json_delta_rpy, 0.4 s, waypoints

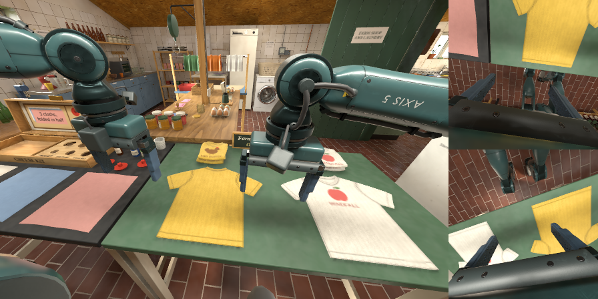R 350 -36 243, 0 0 -100, 0 100 0, 110. L 319 267 268, 0 0 -100, 0 -100 0, 110. Base. Head 12 33. Camera 116 18 482, 82 17 -54, 20 -98 0

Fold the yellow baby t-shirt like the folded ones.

{"right": {"position": {"x": 0.2, "y": 0.2, "z": -0.1}}, "left": {"position": {"x": 0.3, "y": 0.3, "z": -0.2}}, "base": {"forward": 55.0, "left": 59.3, "turn_left": 2.8}}
